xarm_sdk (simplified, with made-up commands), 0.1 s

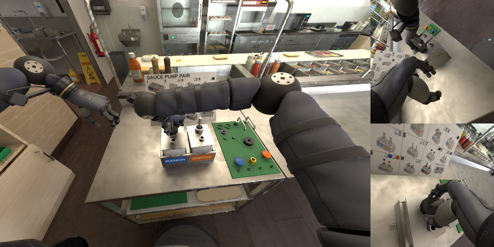R 495 82 166, 1 1 -100, 86 -52 0, 42, tips 14 18 124, 24 75 125, 6 75 125, -10 43 56, -22 41 51. L 440 323 232, -1 0 -100, -10 100 0, 44, tips 15 -17 124, 23 -76 126, 6 -77 125, -10 -40 66, -21 -39 59. Base. Camera 131 5 562, 71 4 -70, 5 -100 0
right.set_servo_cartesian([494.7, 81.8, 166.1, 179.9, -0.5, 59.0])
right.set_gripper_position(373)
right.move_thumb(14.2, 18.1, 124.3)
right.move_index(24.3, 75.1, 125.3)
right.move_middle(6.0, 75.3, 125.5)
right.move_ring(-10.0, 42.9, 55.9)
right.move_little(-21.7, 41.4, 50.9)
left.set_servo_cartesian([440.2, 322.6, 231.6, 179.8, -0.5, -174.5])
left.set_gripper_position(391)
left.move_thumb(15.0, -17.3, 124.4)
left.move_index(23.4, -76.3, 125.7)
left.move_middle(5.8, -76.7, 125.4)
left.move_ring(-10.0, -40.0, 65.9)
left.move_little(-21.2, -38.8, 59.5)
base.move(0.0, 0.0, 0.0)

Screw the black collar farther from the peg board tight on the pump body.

right.set_servo_cartesian([493.5, 82.0, 166.0, 180.0, 0.3, 45.5])
right.set_gripper_position(240)
right.move_thumb(17.5, 40.1, 119.3)
right.move_index(22.7, 64.4, 123.3)
right.move_middle(6.0, 64.4, 122.5)
right.move_ring(-10.1, 43.2, 55.7)
right.move_little(-21.0, 40.6, 51.6)
left.set_servo_cartesian([440.5, 322.3, 231.6, 179.8, -0.5, -174.4])
left.move_thumb(15.0, -16.7, 124.4)
left.move_index(23.4, -76.4, 125.7)
left.move_middle(5.8, -76.5, 125.4)
left.move_ring(-10.1, -40.2, 65.5)
left.move_little(-21.5, -39.5, 58.7)
